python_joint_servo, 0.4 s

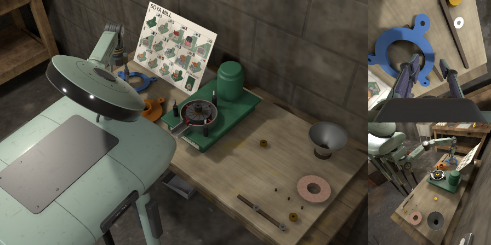R joints -74 104 104 49 73 93 -25, 640 526 70, -9 2 -100, -79 61 8, 48. Torso joints 588. Base. Camera -303 -647 1285, 53 45 -72, 61 -79 -5
arm.servo_j([-1.290, 1.824, 1.822, 0.850, 1.272, 1.623, -0.440])
arm.gripper.move(0.048)
torso.move(0.588)
base.move(0.000, 0.000, 0.000)

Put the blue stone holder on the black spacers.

arm.servo_j([-1.293, 1.797, 1.828, 0.856, 1.278, 1.601, -0.443])
arm.gripper.move(0.008)
